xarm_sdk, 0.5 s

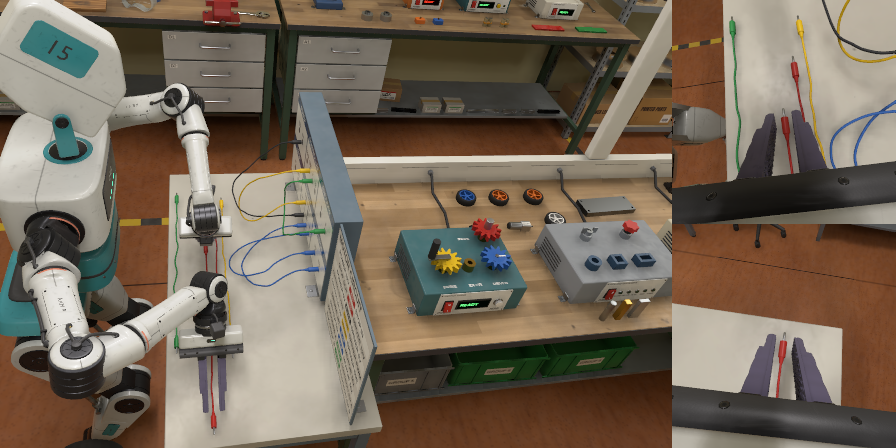R 363 -482 65, 0 -57 -82, -100 -1 0, 22. L 362 22 62, 0 57 -82, 100 -1 0, 22. Base. Camera 353 -1101 1204, 23 69 -68, 97 -19 13
right.set_servo_cartesian([363.4, -482.3, 65.5, -179.9, -34.9, -89.7])
right.set_gripper_position(148)
left.set_servo_cartesian([362.0, 22.0, 62.3, -179.8, -34.7, 89.6])
left.set_gripper_position(145)
base.move(0.0, 0.0, 0.0)

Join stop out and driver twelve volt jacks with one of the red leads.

right.set_servo_cartesian([361.6, -485.1, 16.7, -180.0, -34.9, -89.7])
left.set_servo_cartesian([362.2, 22.8, 14.8, -179.8, -34.7, 90.1])
base.move(0.1, 0.0, 0.0)
